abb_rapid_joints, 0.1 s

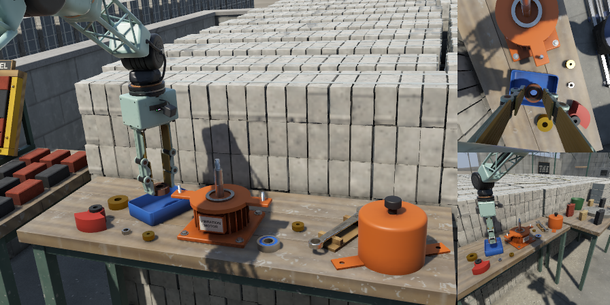R joints -7 65 54 0 61 -56, 1062 131 888, 0 0 -100, -89 45 0, 50. Torso joints 149. Camera -12 -505 1402, 87 35 -34, 35 -93 -7
MoveAbsJ [-7.2,64.9,53.9,0.1,61.3,-56.3], vmax, fine, tool0;
g_MoveTo 49.8;
Set_torso [149.0];

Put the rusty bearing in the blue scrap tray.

MoveAbsJ [-7.2,66.2,54.4,0.1,59.3,-56.3], vmax, fine, tool0;
g_MoveTo 40.8;
